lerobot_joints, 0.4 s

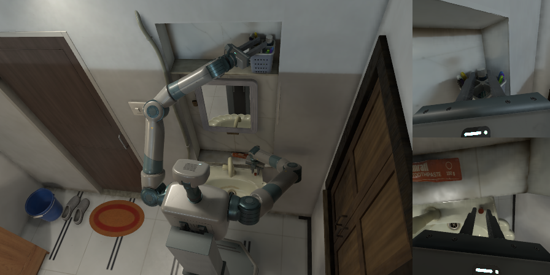R joints 62 29 -97 80 -113 66 -112, 607 -183 839, 0 1 -100, -18 -98 -1, 29. L joints 141 3 -95 61 87 -35 -134, 698 -205 1898, 78 -63 -4, -63 -78 -1, 35. Torso joints 921. Base. Camera -476 -379 2827, 54 25 -80, 24 -96 -14
{"right_j1.pos": 61.6, "right_j2.pos": 29.3, "right_j3.pos": -96.6, "right_j4.pos": 80.0, "right_j5.pos": -112.6, "right_j6.pos": 66.1, "right_j7.pos": -112.4, "right_grip.pos": 23, "left_j1.pos": 141.3, "left_j2.pos": 3.0, "left_j3.pos": -95.1, "left_j4.pos": 61.5, "left_j5.pos": 86.5, "left_j6.pos": -34.9, "left_j7.pos": -133.9, "left_grip.pos": 27, "t1.pos": 921.0, "forward.pos": 0.0, "left.pos": 0.0, "turn_left.pos": 0.0}

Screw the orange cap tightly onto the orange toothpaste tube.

{"right_j1.pos": 60.0, "right_j2.pos": 28.0, "right_j3.pos": -97.0, "right_j4.pos": 76.7, "right_j5.pos": -113.3, "right_j6.pos": 64.3, "right_j7.pos": -113.6, "right_grip.pos": 23, "left_j1.pos": 149.0, "left_j2.pos": 15.7, "left_j3.pos": -97.6, "left_j4.pos": 85.5, "left_j5.pos": 79.4, "left_j6.pos": -37.0, "left_j7.pos": -116.9, "left_grip.pos": 27, "t1.pos": 921.0, "forward.pos": -0.1, "left.pos": 0.3, "turn_left.pos": 0.0}
